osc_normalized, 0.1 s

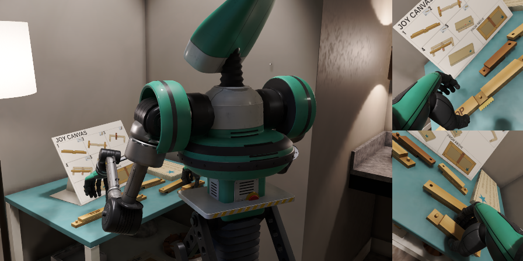R 578 -144 18, 0 -1 -100, 89 45 0, 33, tips 15 21 125, 21 69 126, 4 70 125, -12 70 122, -28 74 109. L 486 271 74, 3 -4 -100, -96 -27 -2, 61, tips 15 -9 124, 21 -84 126, 4 -84 125, -12 -85 121, -28 -87 109. Base. Camera -935 573 676, 87 -43 -23, -44 -90 1

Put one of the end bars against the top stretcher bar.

[0.000, 0.000, 0.000, 0.000, 0.000, 0.000, 0.53, 0.000, 0.007, 0.000, 0.000, -0.012, 0.000, 0.000, -0.010, 0.000, 0.000, -0.010, 0.000, 0.000, -0.008, 0.000, 0.000, 0.000, 0.000, 0.000, 0.000, 0.000, -0.26, 0.000, 0.000, 0.000, 0.000, 0.000, 0.000, 0.000, 0.000, 0.000, 0.000, 0.000, 0.000, 0.000, 0.000, 0.000, 0.000, 0.000, 0.000]
